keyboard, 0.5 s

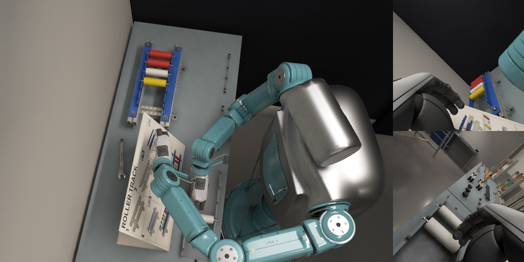R 77 1503 416, -1 100 -7, -14 -8 -99, 38, tips 15 20 124, 21 74 125, 4 74 125. L -56 1328 555, -7 91 41, 13 42 -90, 39, tips 15 -20 124, 21 -74 125, 4 -74 125. Base. Camera 2365, 4 91 42, 100 -4 0

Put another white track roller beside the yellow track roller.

R> d2 f7 s46 k3
